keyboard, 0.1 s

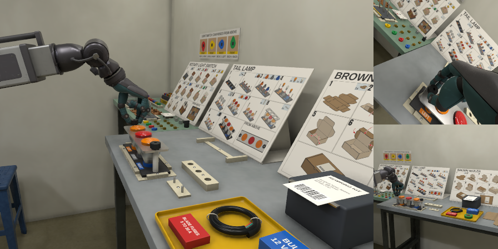R -160 191 863, 1 100 0, 84 -1 54, 17, tips 16 30 121, 24 62 123, 6 63 122, -8 28 65, -17 31 57. Base. Camera 282, 1 23 97, 100 -3 0

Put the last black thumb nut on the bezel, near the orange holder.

> f1 s1 x15
